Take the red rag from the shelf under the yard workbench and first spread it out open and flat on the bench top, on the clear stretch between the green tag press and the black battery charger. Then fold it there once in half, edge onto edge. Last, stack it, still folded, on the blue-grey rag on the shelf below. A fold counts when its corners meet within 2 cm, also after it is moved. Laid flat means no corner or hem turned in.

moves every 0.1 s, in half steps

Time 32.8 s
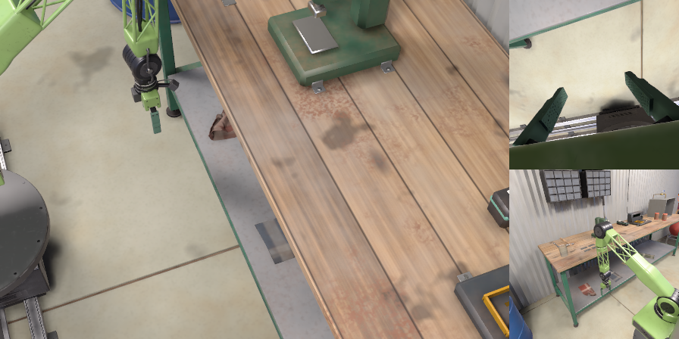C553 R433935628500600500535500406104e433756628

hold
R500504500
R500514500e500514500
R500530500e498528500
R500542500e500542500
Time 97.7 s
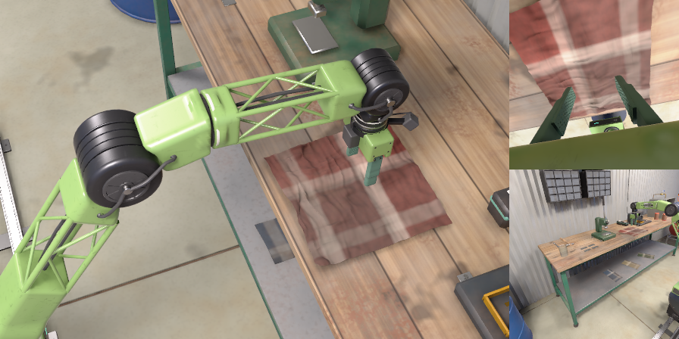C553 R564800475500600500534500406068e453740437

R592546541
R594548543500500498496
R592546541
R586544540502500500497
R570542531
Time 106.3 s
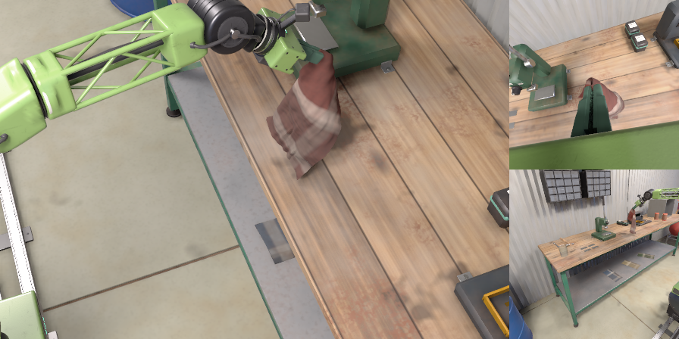C553 R541743497573562527534500406002e394715424

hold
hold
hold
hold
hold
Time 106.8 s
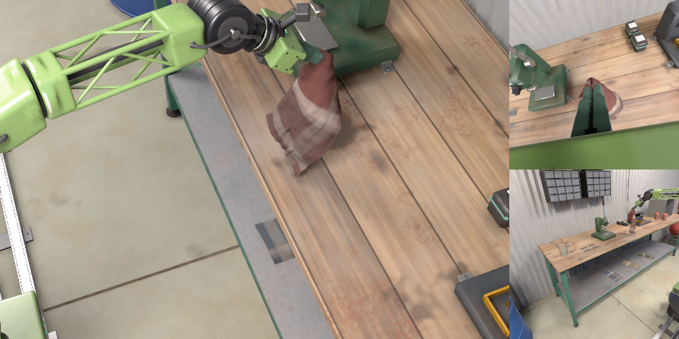C553 R541743497573562527534500406002e394715424

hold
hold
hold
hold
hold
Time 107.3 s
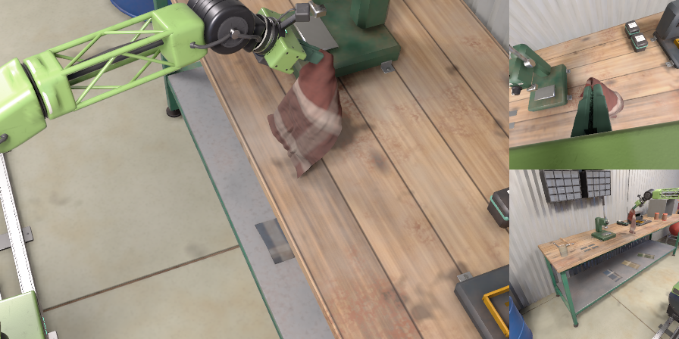C553 R541743497573562527534500406002e394715424

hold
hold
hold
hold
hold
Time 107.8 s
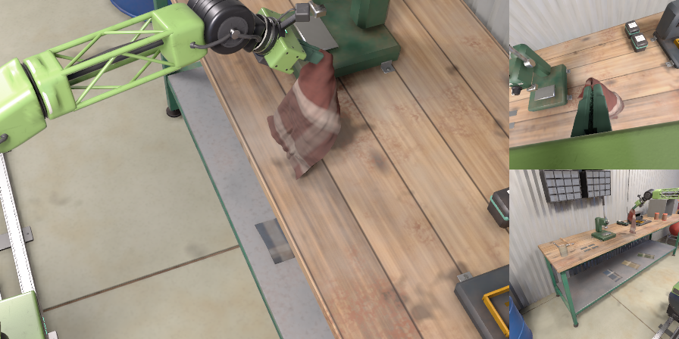C553 R541743497573562527534500406002e394715424

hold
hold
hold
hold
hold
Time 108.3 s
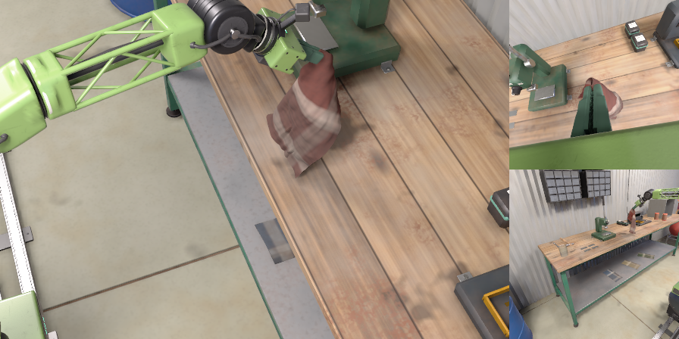C553 R541743497573562527534500406002e394715424

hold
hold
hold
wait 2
R508500503
R517498509
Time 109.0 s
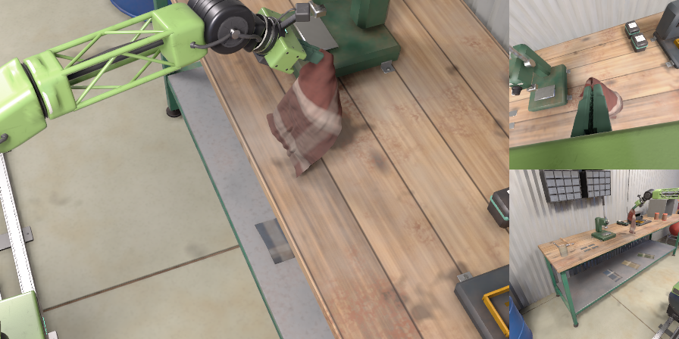C553 R542743497573562527534500406002e395716424

R534500516
R547498523
R562498529500500498500
R571498535
R577498538
